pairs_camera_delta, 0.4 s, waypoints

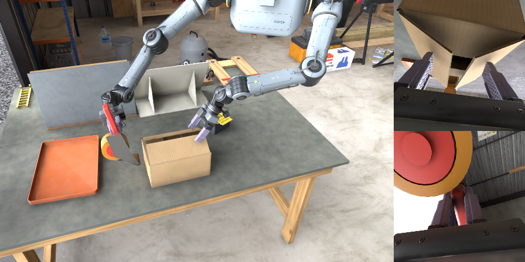R -315 -7 1182, 31 59 -74, 94 -32 14, 22. L -7 7 1315, -56 74 36, 31 59 -75, 86. Base. Camera 999, 1 -79 -62

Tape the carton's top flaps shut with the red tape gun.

R: position x=+13 y=+7 z=+13 rotation rx=-0.5 ry=+0.5 rz=+0.2 grip=-22 | L: position x=+1 y=+25 z=+20 rotation rx=+0.0 ry=+0.1 rz=-0.1 grip=-33 | base forward=+0 left=+0 turn_left=+0.0
